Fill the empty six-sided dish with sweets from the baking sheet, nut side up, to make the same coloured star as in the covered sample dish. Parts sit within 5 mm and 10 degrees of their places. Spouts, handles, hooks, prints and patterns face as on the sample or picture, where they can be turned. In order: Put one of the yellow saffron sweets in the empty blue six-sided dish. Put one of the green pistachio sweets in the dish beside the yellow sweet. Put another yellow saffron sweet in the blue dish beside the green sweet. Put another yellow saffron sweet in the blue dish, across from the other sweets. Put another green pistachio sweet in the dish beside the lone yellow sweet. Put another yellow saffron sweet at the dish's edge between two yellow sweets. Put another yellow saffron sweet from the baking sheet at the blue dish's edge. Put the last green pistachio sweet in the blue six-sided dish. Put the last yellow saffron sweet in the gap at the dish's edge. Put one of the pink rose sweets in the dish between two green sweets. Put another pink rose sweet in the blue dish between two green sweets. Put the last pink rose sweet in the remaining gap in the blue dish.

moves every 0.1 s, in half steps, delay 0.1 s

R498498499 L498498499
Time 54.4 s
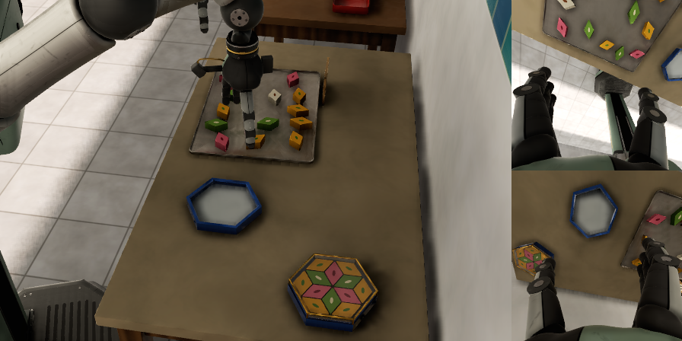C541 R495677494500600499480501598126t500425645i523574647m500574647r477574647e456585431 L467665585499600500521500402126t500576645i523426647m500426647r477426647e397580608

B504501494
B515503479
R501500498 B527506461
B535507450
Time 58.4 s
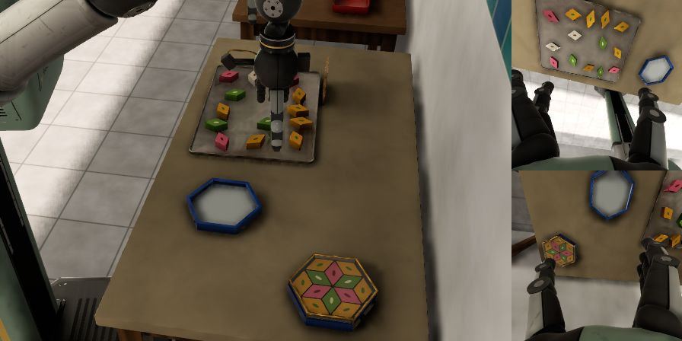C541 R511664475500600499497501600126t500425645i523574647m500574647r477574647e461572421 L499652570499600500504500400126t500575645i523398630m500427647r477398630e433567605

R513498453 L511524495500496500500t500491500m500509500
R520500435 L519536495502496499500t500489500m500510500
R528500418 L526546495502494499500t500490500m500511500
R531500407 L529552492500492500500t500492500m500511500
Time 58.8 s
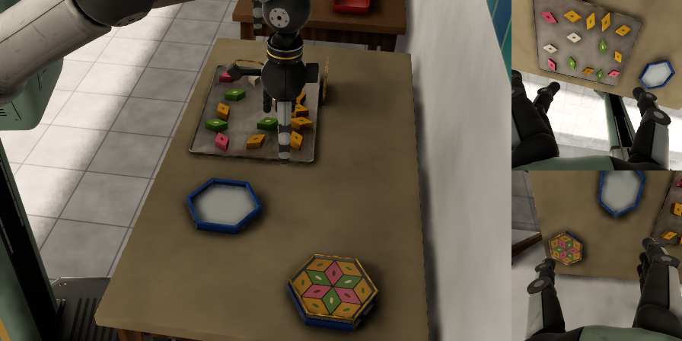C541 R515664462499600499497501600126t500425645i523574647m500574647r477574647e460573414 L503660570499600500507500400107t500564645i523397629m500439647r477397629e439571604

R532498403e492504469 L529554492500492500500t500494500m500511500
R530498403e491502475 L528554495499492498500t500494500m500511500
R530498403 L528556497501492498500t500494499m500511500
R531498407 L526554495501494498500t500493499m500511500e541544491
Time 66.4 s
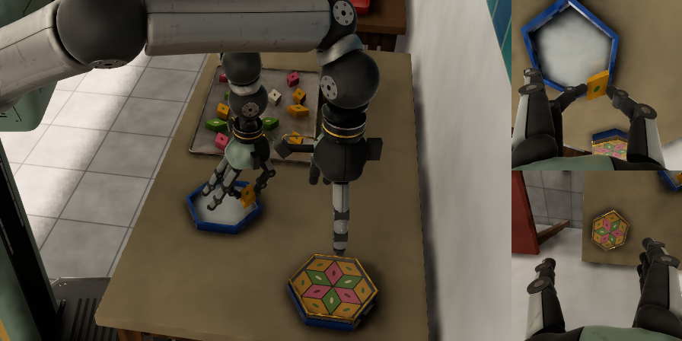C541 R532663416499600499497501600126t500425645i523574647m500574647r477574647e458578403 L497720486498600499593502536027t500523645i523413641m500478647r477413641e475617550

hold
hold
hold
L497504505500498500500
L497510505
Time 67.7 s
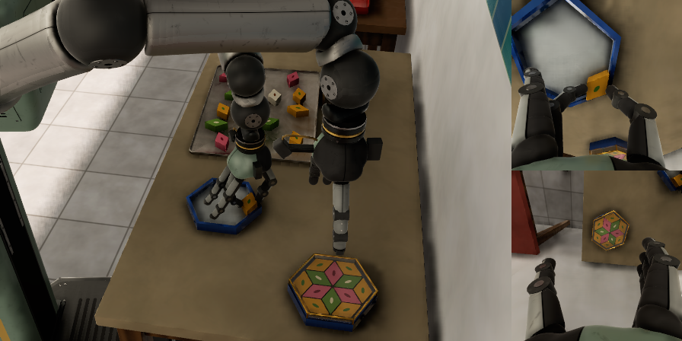C541 R532663416499600499497501600126t500425645i523574647m500574647r477574647e458578403 L498726487498600499593502536027t500523645i523413641m500478647r477413641e475621549

hold
L498500501t500497499i500497498m500505498r500497498
L498502501t500501500i500499500m500501500r500499500
Lm500499500
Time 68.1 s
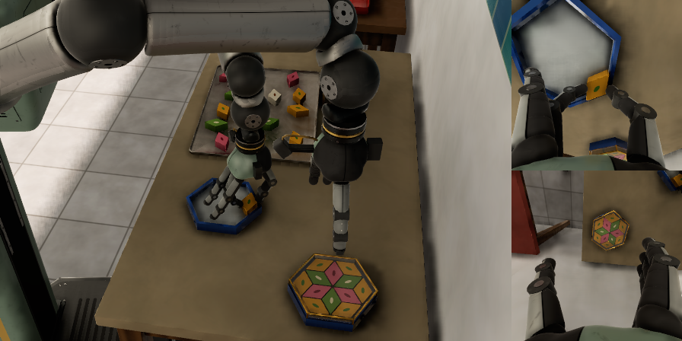C541 R532663416499600499497501600126t500425645i523574647m500574647r477574647e458578403 L498727486498600499593502536028t500523645i523413641m500478647r477413641e475621549

Lt500501500
Lt500501500m500499500
L499496502t500502500m500499500
L499480502t500505500m500495500
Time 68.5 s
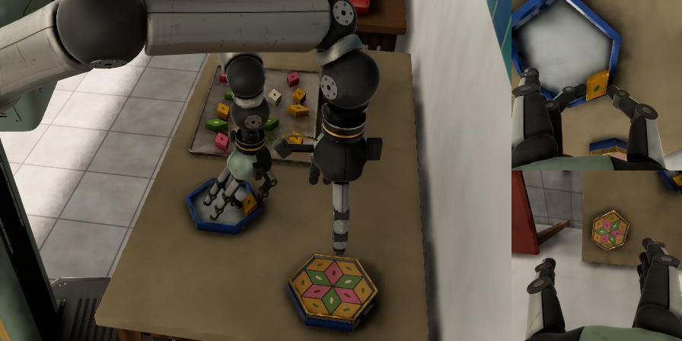C541 R532663416499600499497501600126t500425645i523574647m500574647r477574647e458578403 L498727486498600499593502536031t500525645i523412641m500476647r477412641e475621549

L497464503t500508500i500492494m500492500r500492494
L493462512500496500500t500509500i500490493m500491500r500490493
L488468526500494500500i500490493r500490493
L484478550500490500500i500492493r500492493
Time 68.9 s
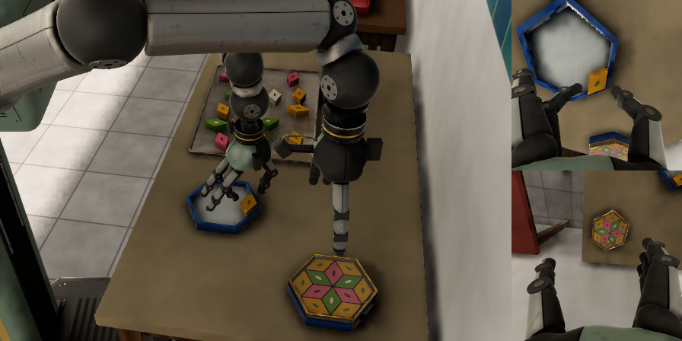C541 R532663416499600500497500600126t500425645i523574647m500574647r477574647e458578403 L497720489498600499592502538047t500533645i523403634m500468647r477403634e475617553

L480488572500484500500i500495495r500495495
L474496590500478500500e494496588
L470498599500476500500i500497498r500497498e488494596
L467498604500476500500i500495496r500495496e481496600
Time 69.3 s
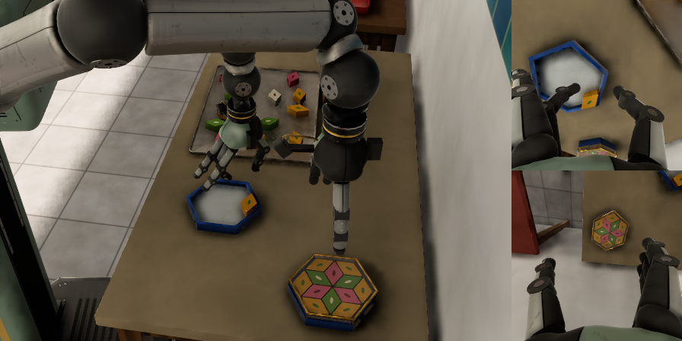C541 R532663416499600499497501600126t500425645i523574647m500574647r477574647e458578403 L493718504499600499587502550050t500535645i523402634m500467647r477402634e474616566

L465498604500476500500i500496496r500496496e474500598
L467500604500476500500i500497497r500497497e468500597
L468500606501476502500i500498498r500498498
L469498603501476502500i500496496r500496496
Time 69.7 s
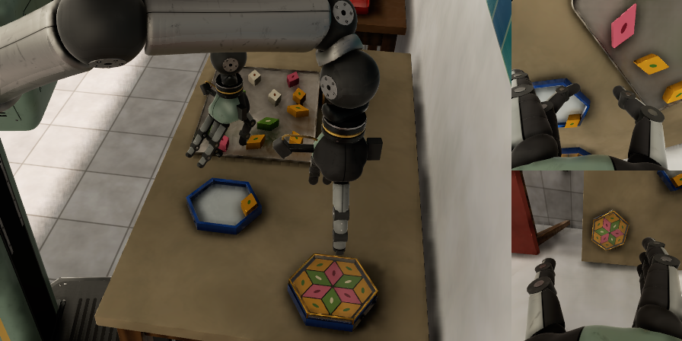C541 R532663416499600499497500600126t500425645i523574647m500574647r477574647e458578402 L485718529499600499575502566050t500535645i523401632m500467647r477401632e466615594

L469498603500476500500i500496496r500496496
L467500604500476500500
L467500602500476500500e435500583
L473502586501478502500e443498567
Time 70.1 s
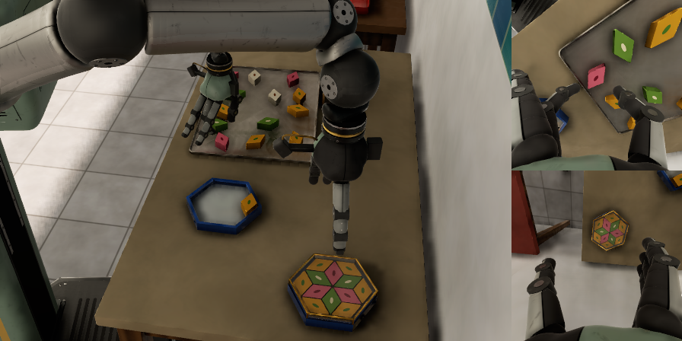C541 R532663416499600499497501600126t500425645i523574647m500574647r477574647e458578403 L479718549499600498563502577050t500535645i523400632m500467647r477400632e456616609

L480506565502484501500
L486512543502490499500
L490516525500494500500
R498500499 L495516512
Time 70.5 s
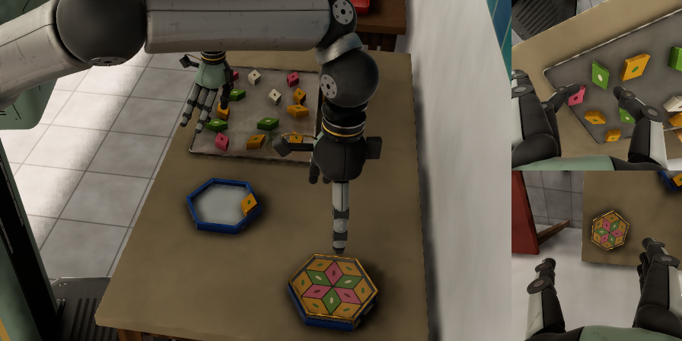C541 R532663416499600499497501600126t500425645i523574647m500574647r477574647e458578403 L475721562499600498554502584050t500535645i523400632m500467647r477400632e445617621

L497514505
L498508499
L498504499
hold
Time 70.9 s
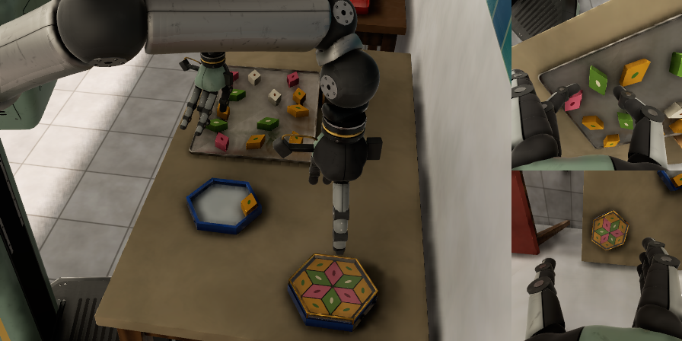C541 R532664416499600499497501600126t500425645i523574647m500574647r477574647e458578402 L475723562499600498554502584050t500535645i523400632m500467647r477400632e445618621

hold
hold
L500512500t500496500i500497497m500504500r500497497
L500526500t500492500m500508500
L498528501t500489500m500511500
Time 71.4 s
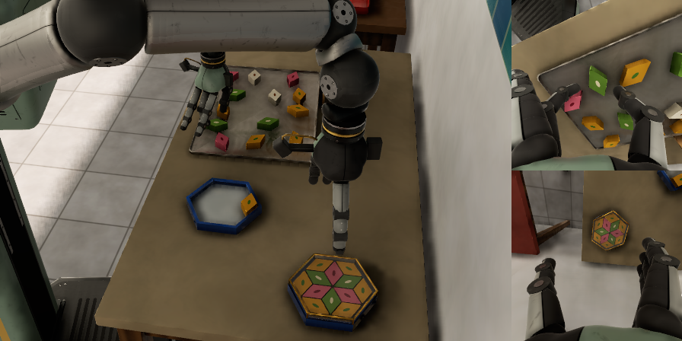C541 R532663416499600499497501600126t500425645i523574647m500574647r477574647e458578402 L475725562499600498554502584048t500534645i523401632m500468647r477401632e445620621

L498520501t500488499m500512499
L500510500t500494499m500505499
L498504499t500495499i500498498m500507498r500498498
Lt500495498i500501501m500508497r500501501
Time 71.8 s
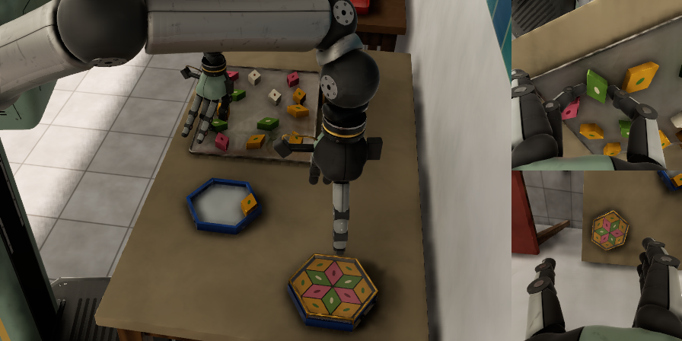C541 R532663416499600499497501600126t500425645i523574647m500574647r477574647e458578402 L475729563499600499554502584029t500524645i523401633m500477647r477401633e446622621

Li500503502m500508498r500503502
Li500503503r500503503
Li500503503r500503503
Li500505504r500505504
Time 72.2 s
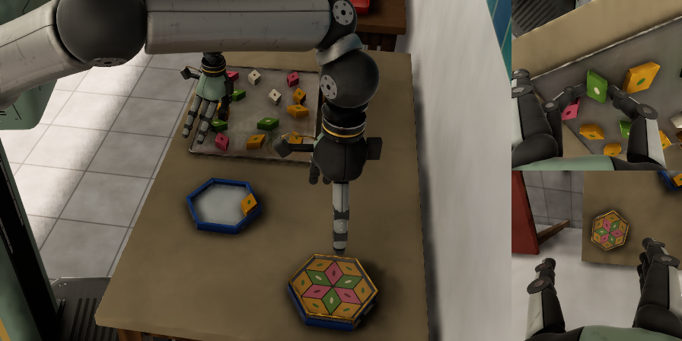C541 R532663416499600499497501600126t500425645i523574647m500574647r477574647e458578402 L475729562499600498554502584028t500524644i523405635m500478646r477405635e446622621

Li500504503r500504503
L498496501i500502501r500502501
L498478501
L499456498
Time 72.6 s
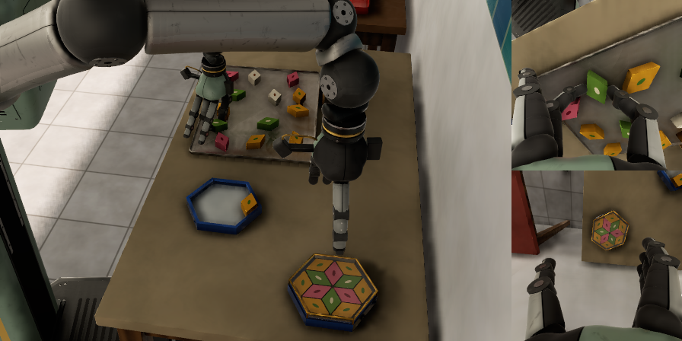C541 R532664416499600499497501600126t500425645i523574647m500574647r477574647e458578402 L475728562498600498554502584028t500524644i523410639m500478646r477410639e445621621

L501450487502498499500
L503456472502496499500e520476480
L509468448500492500500e539480459
L516482426500486500500e554488445
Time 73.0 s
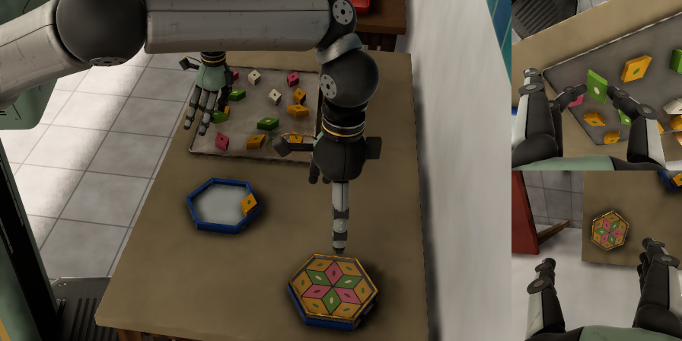C541 R532664416499600499497501600126t500425645i523574647m500574647r477574647e458579403 L476719558499600499552501585028t500524644i523412641m500478646r477412641e449616617

L521490406500484500500
L522498393500482500500
L522498387500480500500
L522498387500480500500
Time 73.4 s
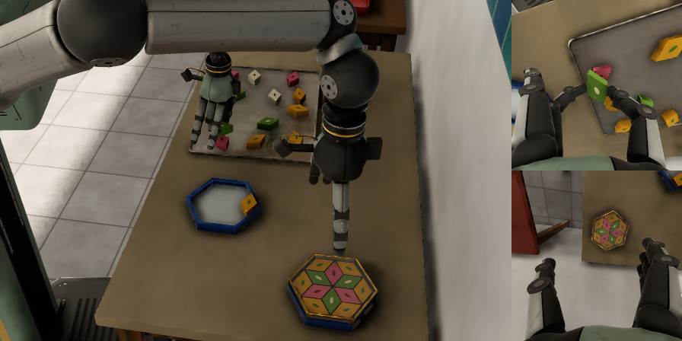C541 R532664416499600499497501600126t500425645i523574647m500574647r477574647e458578403 L480718541499600499543501590028t500524644i523412641m500478646r477412641e459616605

L522498387498482501500e549502396
L521498391498482501500e540484392
L523496391499482498500e533486390
L522498393499482498500e525500390
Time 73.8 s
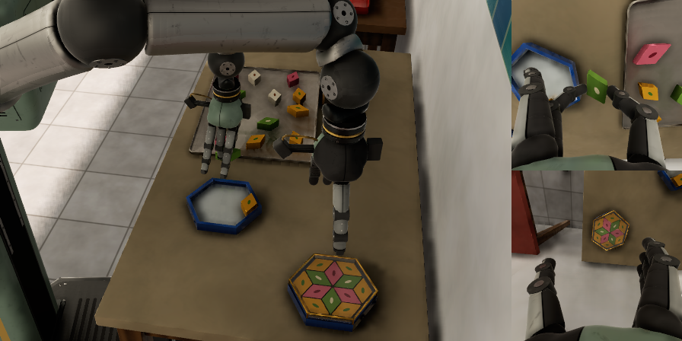C541 R532664416499600499497501600126t500425645i523574647m500574647r477574647e458578402 L486718513498600499527501596028t500524644i523412641m500478646r477412641e472615576

L519500406499484498500
L513504432499488498500
L509506454498492499500
L504508474498494501500
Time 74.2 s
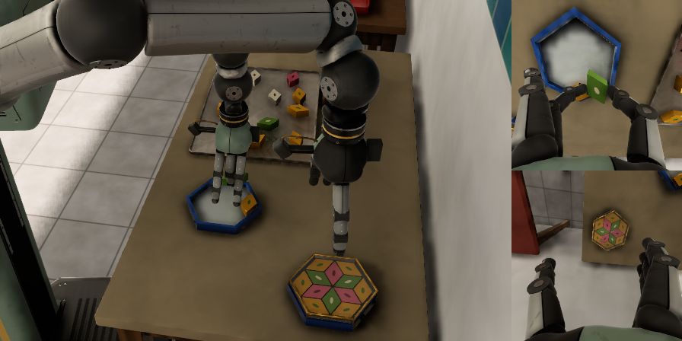C541 R532664416499600500497500600126t500425645i523574647m500574647r477574647e458578402 L490718495499600499517501599028t500524644i523412641m500478646r477412641e475617560

L501508489
L498506499
L497504503
L499502502499500498500
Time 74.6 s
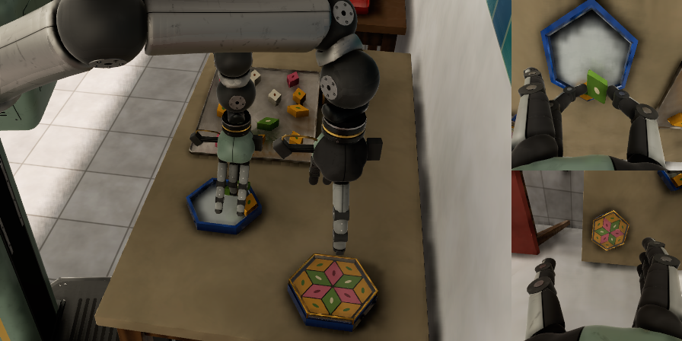C541 R532664416499600499497501600126t500425645i523574647m500574647r477574647e458578402 L491720492499600499515501599028t500524644i523412641m500478646r477412641e475619559

L499500502
hold
hold
L499504502
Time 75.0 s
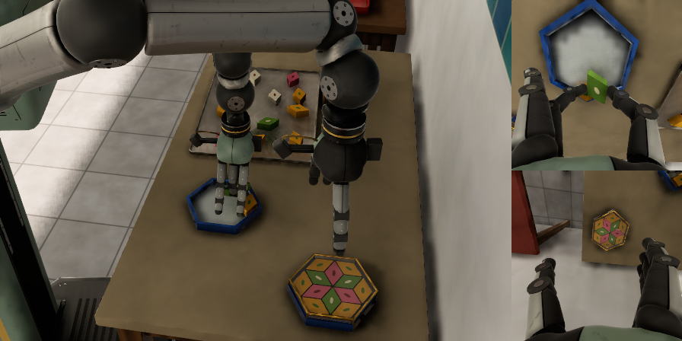C541 R532664416499600499497501600126t500425645i523574647m500574647r477574647e458578402 L491721492499600499515501599028t500524644i523412641m500478646r477412641e475619559

L499512502500498500500
L499518502
L499522502
L500520500
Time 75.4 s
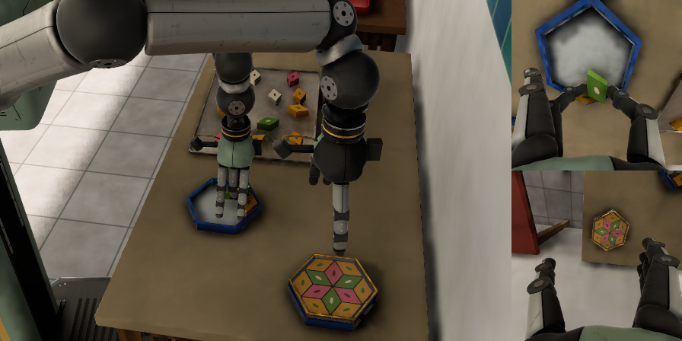C541 R532664416499600499497501600126t500425645i523574647m500574647r477574647e458578402 L491725492499600499514501599028t500524644i523412641m500478646r477412641e475622558

L500514500
L500508500
hold
hold
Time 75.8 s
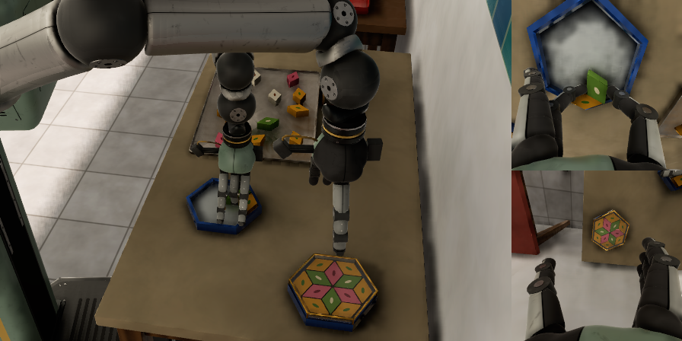C541 R532664416499600499497501600126t500425645i523574647m500574647r477574647e458578402 L492727492499600499514501599028t500524644i523412641m500478646r477412641e475623557

L499498502
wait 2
L499500502t500497499i500496497m500506498r500496497
L497502503t500499500i500499499m500502500r500499499
L496502501t500501500i500499500m500499500r500499500
hold
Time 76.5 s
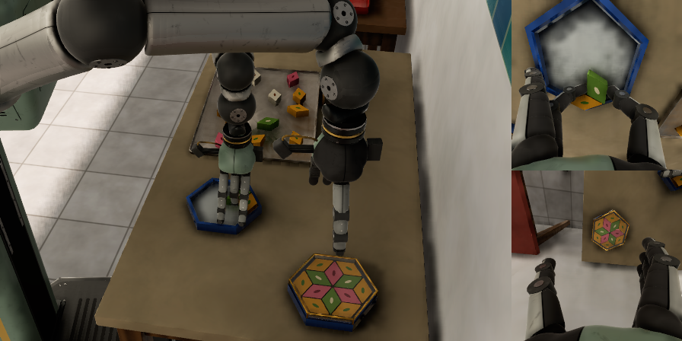C541 R532664416499600499497501600126t500425645i523574647m500574647r477574647e458578402 L492728492499600499514501599029t500525645i523414642m500478647r477414642e475623557

Lt500501500m500499500
L499494502t500501500m500499500
L499480502t500503500m500496500
L499464502t500507500i500494496m500493500r500494496
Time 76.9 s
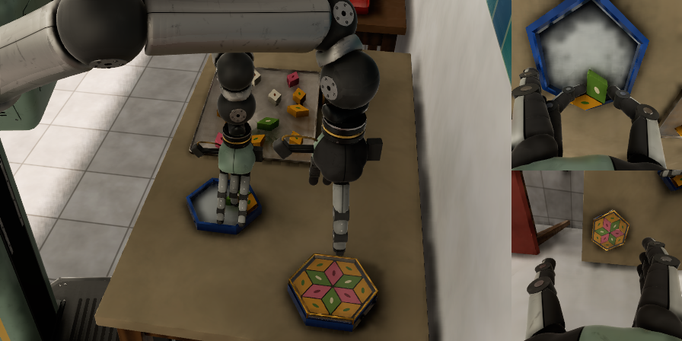C541 R532664416499600499497501600126t500425645i523574647m500574647r477574647e458578402 L492726492499600499514501599032t500526645i523412641m500476647r477412641e475623558

L497462511500506500500t500509500i500490493m500491500r500490493
L494468524500514500500t500507500
L491478544500524500500i500491493r500491493e496472540
L490488563500534500500i500496496r500496496
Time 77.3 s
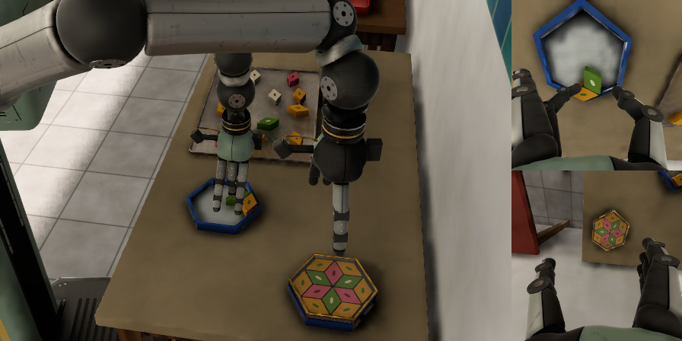C541 R532664416499600500497500600126t500425645i523574647m500574647r477574647e458578403 L491719497499600499524501597048t500533645i523403634m500468647r477403634e474617563

L488494580501538502500i500496496r500496496
L486496588501538502500i500496497r500496496
L485500591500538500500r500497498
L485500591500538500500r500498498
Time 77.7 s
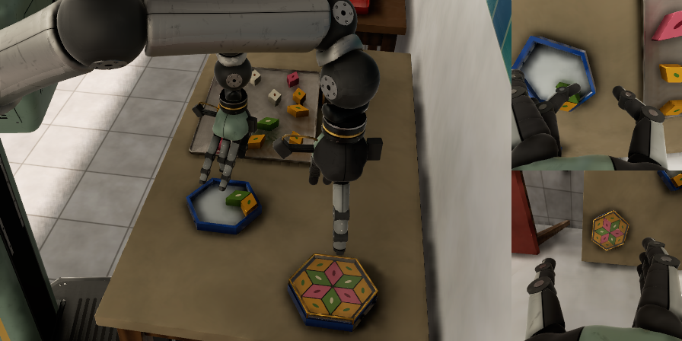C541 R532664416499600499497501600126t500425645i523574647m500574647r477574647e458579403 L488719515499600499551502586049t500534645i523398629m500467647r477402634e471614579

L487498590500538500500r500496496e475480569
L485498593500538500500r500496496
L485498591500538500500
L485500591501538502500
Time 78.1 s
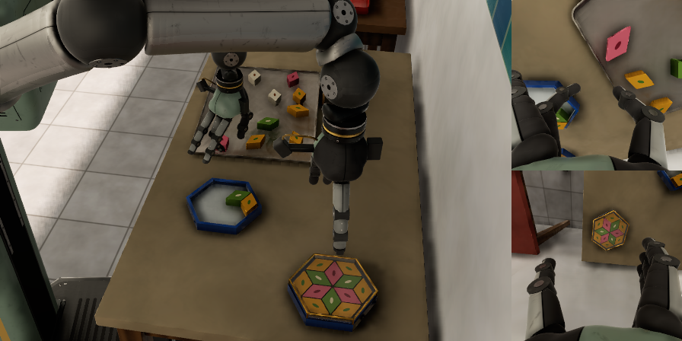C541 R532663416499600499497500600126t500425645i523574647m500574647r477574647e458578403 L486719532498600499570502571049t500534645i523397629m500467647r477399630e466610592

L487500592501538502500
L487500590500538500500
L485498591502538499500e455488557
L486498588502538499500e451498558
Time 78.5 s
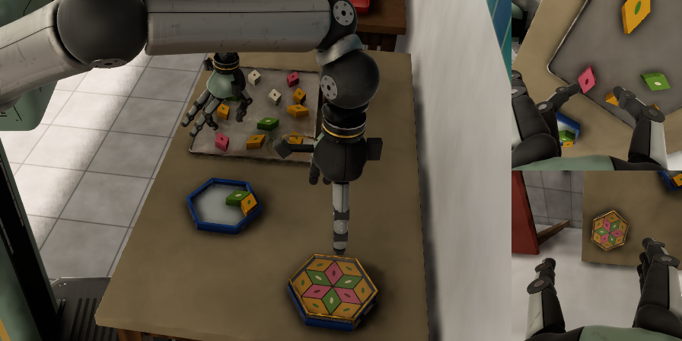C541 R532664416499600499497501600126t500425645i523574647m500574647r477574647e458578403 L482719554498600499589502545049t500534645i523397629m500467647r477398629e454608610

L486498588500538500500e444516564
L486500587500538500500e443524560
L487502576500538500500e447524551
L489504559502538499500
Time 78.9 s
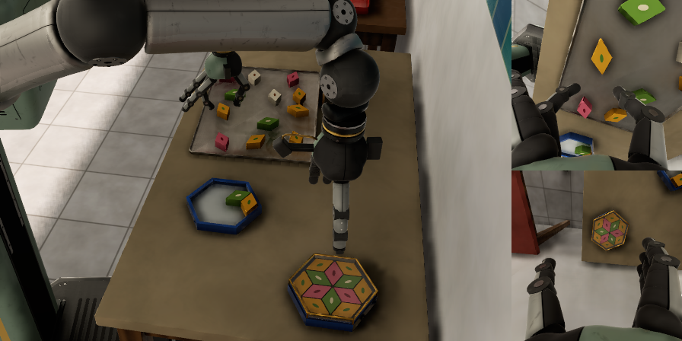C541 R532663416499600499497501600126t500425645i523574647m500574647r477574647e458578402 L480719572498600499598503518049t500534645i523397629m500467647r477398629e441612624

L492508539502536499500
L495512522500532500500
L496514509500524500500
L499510502500516500500
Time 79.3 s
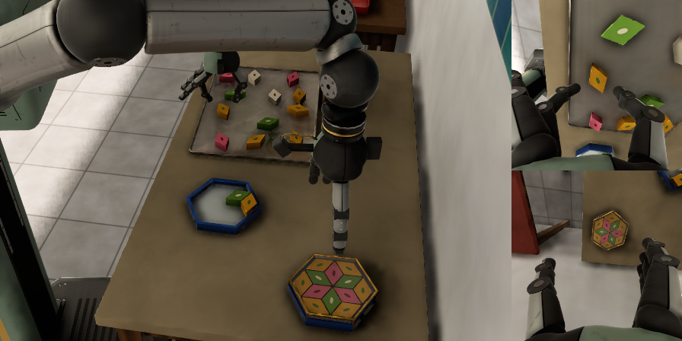C541 R532663416499600499497501600126t500425645i523574647m500574647r477574647e458578403 L479722578498600500600502495049t500534645i523397629m500467647r477398629e437614627

L499506498
hold
L498500499
hold
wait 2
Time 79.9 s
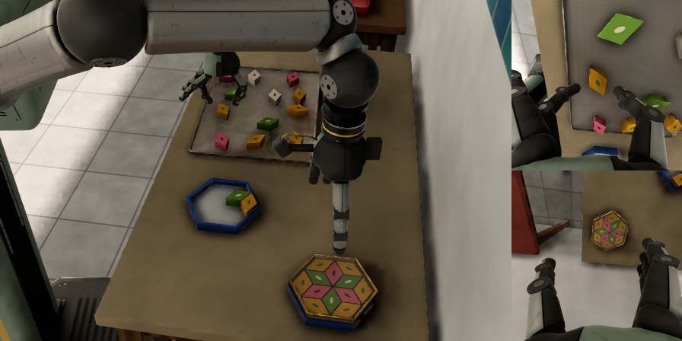C541 R532663416499600499497501600126t500425645i523574647m500574647r477574647e458578403 L479723578497600500600503492049t500534645i523397629m500467647r477398629e438614626

L498512501502504499500t500497500m500504500e507516496
L498526501502506499500t500493500m500507500e509528496
L498528501t500490500m500510500e506526498
L499520498499502498500t500488500m500511500e504514499
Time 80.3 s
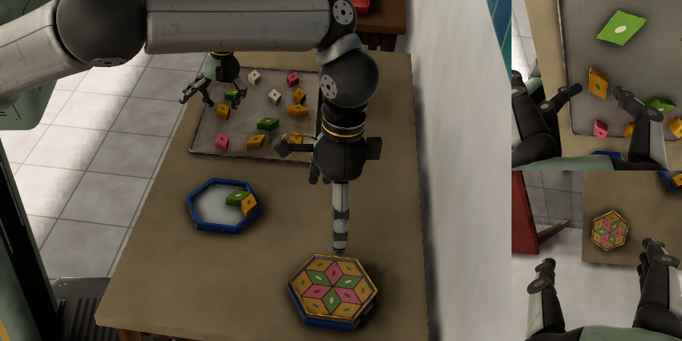C541 R532663416499600499497501600126t500425645i523574647m500574647r477574647e458578403 L479727578497600501599503489039t500529645i523397629m500473647r477398629e439618626

L498510499t500488500m500511500
L498502499t500497500i500501501m500505499r500501501
Lt500497498i500505505m500508497r500504504
Lt500497498i500506505r500506505
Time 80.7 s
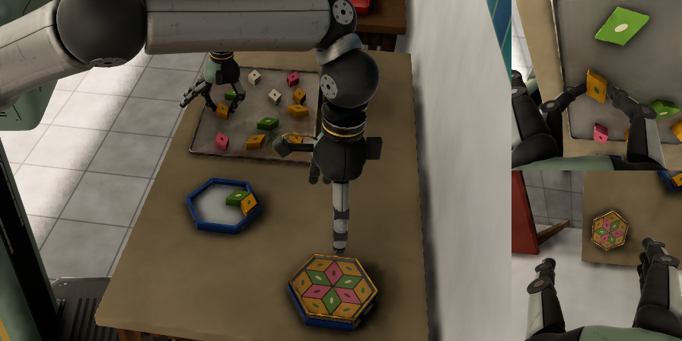C541 R532663416499600499497501600126t500425645i523574647m500574647r477574647e458578403 L479729578498600501599502488028t500524645i523398630m500478647r477398630e439619626

Lt500493498i500506505m500510497r500506505
Li500505504m500509498r500506505
Li500502502r500506505
Lt500494499r500507505
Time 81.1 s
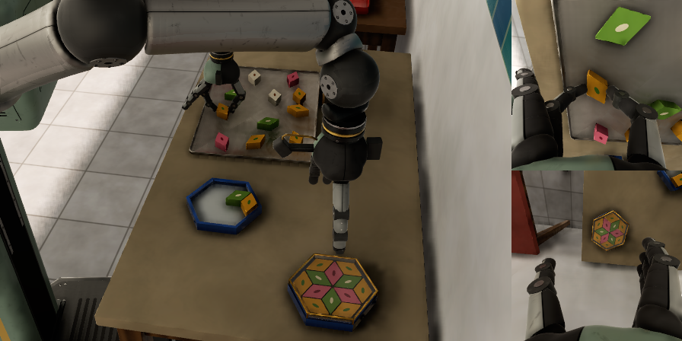C541 R532663416499600499497501600126t500425645i523574647m500574647r477574647e458578403 L479729578498600500599502488027t500523645i523407637m500478647r477405636e439619626

Lr500503502
L498500501
Li500501500r500501501
L498502501
Li500502501
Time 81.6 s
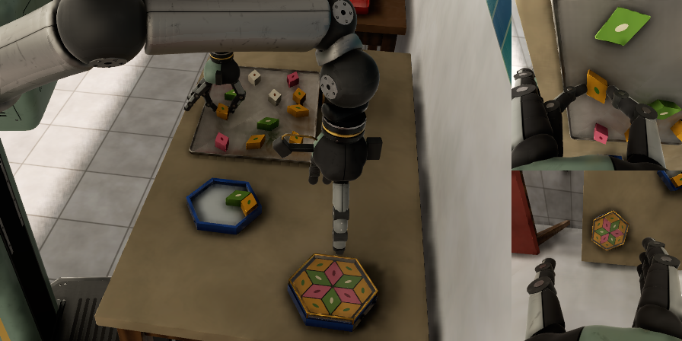C541 R532663416499600499497501600126t500425645i523574647m500574647r477574647e458578403 L479729578498600500599502488027t500523645i523408638m500479647r477409638e439619626

Li500505503r500499499
Li500506504
hold
L498490501
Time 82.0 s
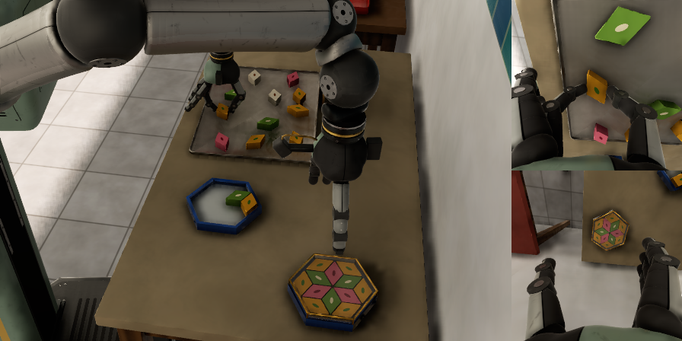C541 R532663416499600499497501600126t500425645i523574647m500574647r477574647e458578403 L479729578498600500599502488027t500523645i523413641m500478647r477411640e439619626

L498468501
L500452494
L499450482500498500500
L504460462500494500500
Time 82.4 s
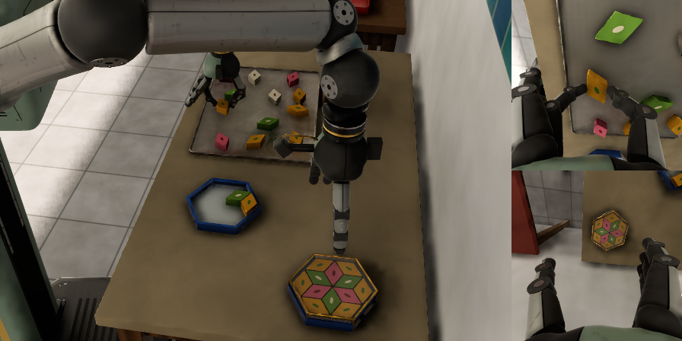C541 R532663416499600499497501600126t500425645i523574647m500574647r477574647e458578403 L479722578498600500599502489027t500524645i523415642m500478647r477412641e438616627

L508476438501488502500
L514488418500484500500
L514496403500482500500e571494432
L514498395500482500500
